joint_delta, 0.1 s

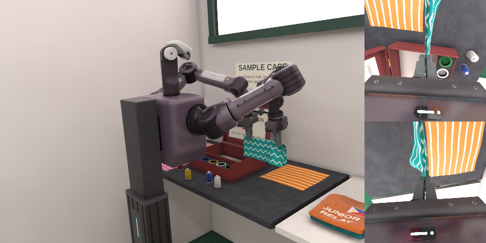R joints 129 42 -122 109 -73 18 62, 496 -204 223, 14 0 -99, 99 1 14, 3. L joints 124 4 -113 90 -68 26 87, 492 -34 222, 13 0 -99, -99 -1 -13, 3. Torso joints 708. Base. Camera -653 -1048 653, 57 79 -21, 80 -60 -8

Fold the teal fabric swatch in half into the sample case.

R497488504498501496509503 L501506499505499494502503 B500500500
